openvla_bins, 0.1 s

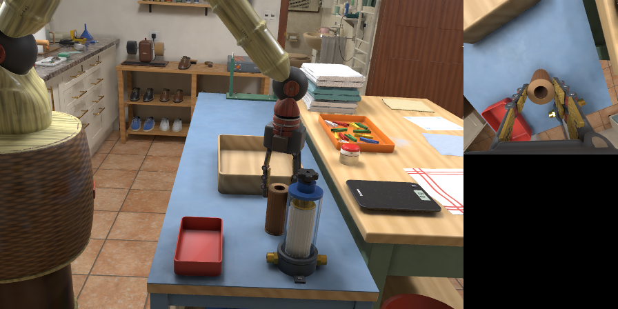R 120 96 1078, -5 92 38, 92 19 -35, 54. Base. Camera 597, 5 -93 -37

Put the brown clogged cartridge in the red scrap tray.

128 125 127 128 128 128 86 128 128 128
